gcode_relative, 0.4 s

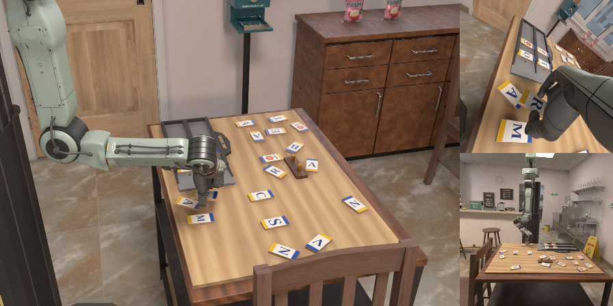R 428 89 61, 1 1 -100, 16 99 1, 18, tips 22 30 128, 23 82 130, 8 54 76, -14 51 68. Base. Camera 470 -1107 944, 2 85 -52, 100 -1 1

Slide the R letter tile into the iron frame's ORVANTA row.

G91 G1 X-31.6 Y91.3 Z-10.1 A-0.2 B-0.1 C18.7 S3.1
